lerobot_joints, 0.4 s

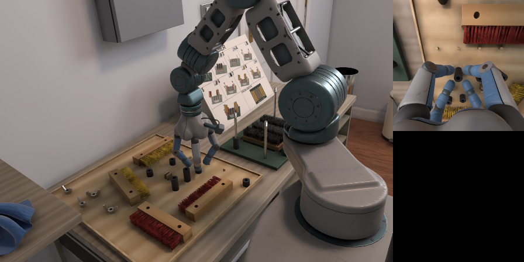R joints 48 -51 24 123 0 33 -39, 492 -109 50, -1 -1 -100, 74 67 -1, 32, tips 0 -26 157, 26 0 157, 0 25 157, -26 0 158. Torso joints 579. Base. Camera -45 499 584, 58 -67 -47, -78 -62 -8
{"j1.pos": 48.3, "j2.pos": -51.3, "j3.pos": 24.4, "j4.pos": 123.4, "j5.pos": 0.4, "j6.pos": 32.8, "j7.pos": -39.3, "grip.pos": 20, "thumb_x.pos": 0.0, "thumb_y.pos": -25.7, "thumb_z.pos": 157.2, "index_x.pos": 25.7, "index_y.pos": 0.0, "index_z.pos": 157.0, "middle_x.pos": 0.0, "middle_y.pos": 25.4, "middle_z.pos": 157.5, "ring_x.pos": -25.6, "ring_y.pos": 0.0, "ring_z.pos": 157.6, "t1.pos": 578.7, "forward.pos": 0.0, "left.pos": 0.0, "turn_left.pos": 0.0}

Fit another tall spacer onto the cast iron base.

{"j1.pos": 48.3, "j2.pos": -51.3, "j3.pos": 24.4, "j4.pos": 123.5, "j5.pos": 0.4, "j6.pos": 32.5, "j7.pos": -39.2, "grip.pos": 15, "thumb_x.pos": 0.0, "thumb_y.pos": -21.7, "thumb_z.pos": 157.2, "index_x.pos": 21.7, "index_y.pos": 0.0, "index_z.pos": 157.0, "middle_x.pos": 0.0, "middle_y.pos": 20.4, "middle_z.pos": 157.5, "ring_x.pos": -20.6, "ring_y.pos": 0.0, "ring_z.pos": 157.6, "t1.pos": 578.7, "forward.pos": 0.0, "left.pos": 0.0, "turn_left.pos": 0.0}
